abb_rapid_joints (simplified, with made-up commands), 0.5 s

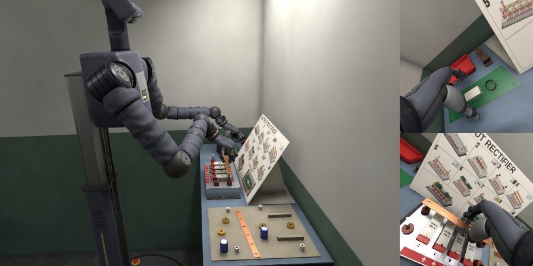R joints 35 7 -72 100 0 -89 70, 451 75 962, 2 3 -100, 100 5 3, 14, tips 15 32 124, 24 61 125, 6 60 125, -10 43 56, -22 41 51. L joints 2 39 -2 88 38 -52 2, 515 433 898, 0 0 -100, -100 -3 0, 94, tips 15 8 124, 24 -101 125, 6 -101 125, -10 -40 66, -22 -39 60. Torso joints 868. Base. Camera 369 -1039 1475, -3 95 -32, 100 2 -4
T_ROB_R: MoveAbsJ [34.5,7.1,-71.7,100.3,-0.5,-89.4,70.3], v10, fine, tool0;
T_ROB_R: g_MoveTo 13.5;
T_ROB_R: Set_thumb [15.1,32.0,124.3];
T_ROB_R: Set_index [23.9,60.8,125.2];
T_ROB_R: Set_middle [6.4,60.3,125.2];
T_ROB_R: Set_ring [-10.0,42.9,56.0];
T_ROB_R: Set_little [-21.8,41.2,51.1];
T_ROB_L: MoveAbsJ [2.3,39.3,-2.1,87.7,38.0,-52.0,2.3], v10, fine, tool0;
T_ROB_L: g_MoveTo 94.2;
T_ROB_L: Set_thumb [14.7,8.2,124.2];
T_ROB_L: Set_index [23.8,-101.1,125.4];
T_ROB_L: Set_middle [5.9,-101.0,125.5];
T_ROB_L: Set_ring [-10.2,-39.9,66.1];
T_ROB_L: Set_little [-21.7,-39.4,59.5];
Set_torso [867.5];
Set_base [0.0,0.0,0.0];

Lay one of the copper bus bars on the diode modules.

T_ROB_R: MoveAbsJ [34.2,7.0,-71.9,99.7,-0.8,-88.8,70.5], v10, fine, tool0;
T_ROB_R: g_MoveTo 0.0;
T_ROB_R: Set_thumb [15.7,44.5,120.3];
T_ROB_R: Set_index [22.3,55.7,123.1];
T_ROB_R: Set_middle [6.0,54.5,122.7];
T_ROB_R: Set_ring [-10.3,42.3,56.2];
T_ROB_R: Set_little [-21.2,40.8,51.5];
T_ROB_L: Set_thumb [14.6,8.2,124.3];
T_ROB_L: Set_index [23.8,-101.0,125.4];
T_ROB_L: Set_middle [5.8,-101.7,125.5];
T_ROB_L: Set_ring [-10.3,-40.2,65.5];
T_ROB_L: Set_little [-21.2,-39.5,59.3];
